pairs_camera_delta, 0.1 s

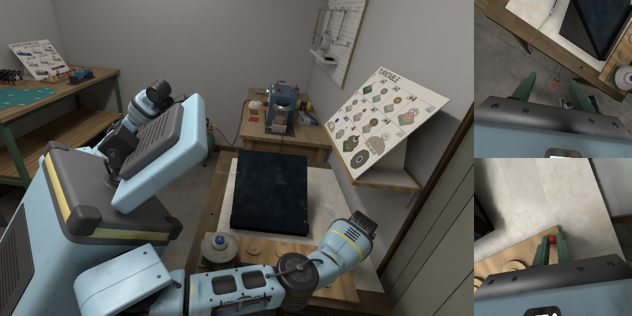R 378 339 919, 3 65 76, 95 22 -23, 15. L -215 -87 1044, 34 75 56, 25 51 -83, 65. Base. Camera 756, 8 -86 -51

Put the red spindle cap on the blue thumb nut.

R: position x=+1 y=+1 z=+0 rotation rx=-0.1 ry=+0.0 rz=+0.0 grip=-7 | L: position x=+0 y=+0 z=+0 | base forward=+0 left=+0 turn_left=+0.0
